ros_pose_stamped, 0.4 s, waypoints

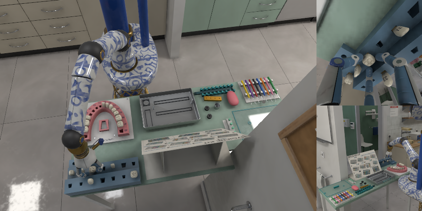R 652 -225 62, 20 -1 -98, 97 16 19, 36, tips 0 -26 147, 22 13 147, -23 13 146. Base. Camera 936 14 1030, -48 11 -87, 21 98 0
pose: {position: {x: 0.6517, y: -0.2254, z: 0.0619}, orientation: {x: 0.645, y: 0.757, z: 0.061, w: 0.078}}
gripper: {position: 0.0356}
thumb: {thumb_x: 0.0000, thumb_y: -0.0256, thumb_z: 0.1466}
index: {index_x: 0.0222, index_y: 0.0129, index_z: 0.1467}
middle: {middle_x: -0.0226, middle_y: 0.0129, middle_z: 0.1460}
base: {forward: 0.0000, left: 0.0000, turn_left: 0.000}

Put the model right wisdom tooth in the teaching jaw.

pose: {position: {x: 0.6519, y: -0.2255, z: 0.0615}, orientation: {x: 0.649, y: 0.754, z: 0.062, w: 0.077}}
gripper: {position: 0.0269}
thumb: {thumb_x: 0.0000, thumb_y: -0.0206, thumb_z: 0.1466}
index: {index_x: 0.0182, index_y: 0.0099, index_z: 0.1467}
middle: {middle_x: -0.0176, middle_y: 0.0106, middle_z: 0.1468}
base: {forward: 0.0002, left: 0.0001, turn_left: 0.000}
